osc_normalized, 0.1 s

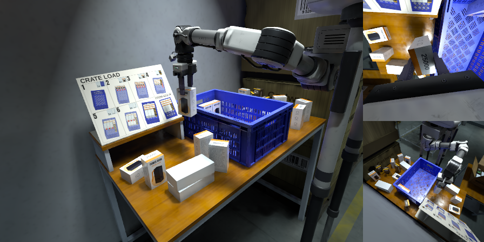R 612 358 1120, 5 0 -100, 28 -96 1, 47. Base. Camera -55 861 1327, 76 -53 -39, -60 -80 -9

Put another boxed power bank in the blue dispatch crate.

[0.079, -0.114, 0.109, -0.007, -0.016, 0.167, 0.24, 0.000, 0.000, 0.000]
